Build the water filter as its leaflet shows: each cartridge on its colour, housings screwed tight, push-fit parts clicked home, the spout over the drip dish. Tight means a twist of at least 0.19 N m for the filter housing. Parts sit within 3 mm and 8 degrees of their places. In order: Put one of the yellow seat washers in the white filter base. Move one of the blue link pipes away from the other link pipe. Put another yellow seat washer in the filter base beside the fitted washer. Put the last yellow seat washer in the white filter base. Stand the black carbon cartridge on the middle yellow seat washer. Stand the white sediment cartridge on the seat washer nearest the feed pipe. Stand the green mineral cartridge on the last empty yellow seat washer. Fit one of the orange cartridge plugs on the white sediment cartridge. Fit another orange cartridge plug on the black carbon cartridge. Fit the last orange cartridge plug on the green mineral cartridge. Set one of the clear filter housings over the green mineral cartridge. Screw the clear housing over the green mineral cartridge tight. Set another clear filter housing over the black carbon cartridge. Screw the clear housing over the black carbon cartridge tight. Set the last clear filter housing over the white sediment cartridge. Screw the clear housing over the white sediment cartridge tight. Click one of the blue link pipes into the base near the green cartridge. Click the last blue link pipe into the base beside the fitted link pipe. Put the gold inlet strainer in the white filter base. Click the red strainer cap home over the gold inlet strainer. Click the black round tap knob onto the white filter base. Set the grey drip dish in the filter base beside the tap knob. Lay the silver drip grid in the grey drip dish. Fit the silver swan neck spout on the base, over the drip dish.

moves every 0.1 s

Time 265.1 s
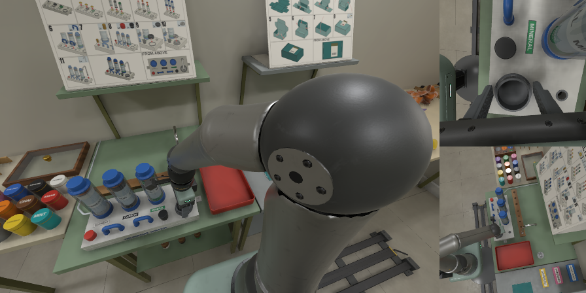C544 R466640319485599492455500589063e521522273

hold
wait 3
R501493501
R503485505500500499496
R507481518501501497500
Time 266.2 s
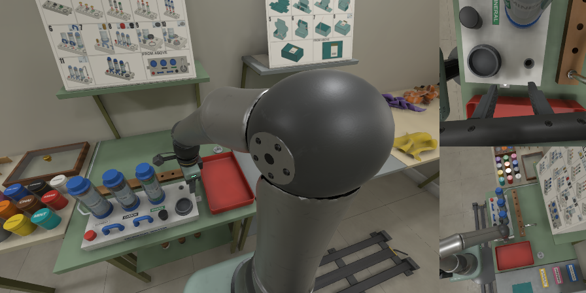C544 R474632339496600496459502591048e517523278

R520503557504503490494
R520502557504503491500
R520502558504504491495
R521503558504504491500
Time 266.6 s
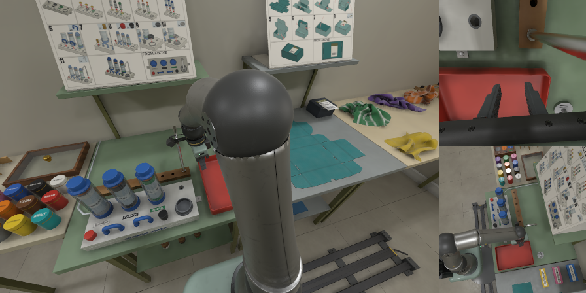C544 R483633365510599501464503593037e506528292

R520503558505503490494e475519532
R520502557505503490500e476521532
R519502555505503491497e480523533
R517502547504503493500
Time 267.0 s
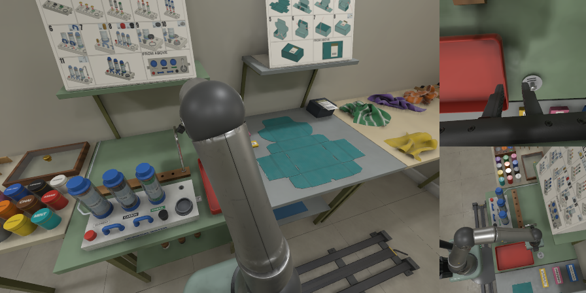C544 R492634390524597506469501595028e496538307

R512501536503502494500
R506501519
R502501506
R500499500501500500500
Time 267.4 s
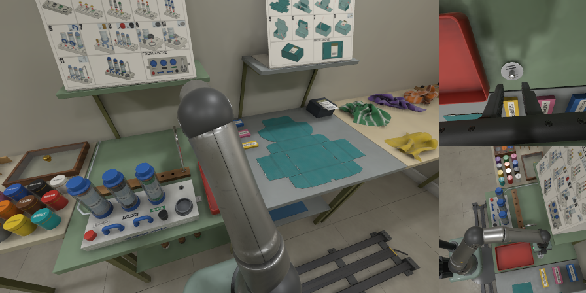C544 R495635400530595508471501596028e494543314

R499500500
R500502500
R504512501
R507522502
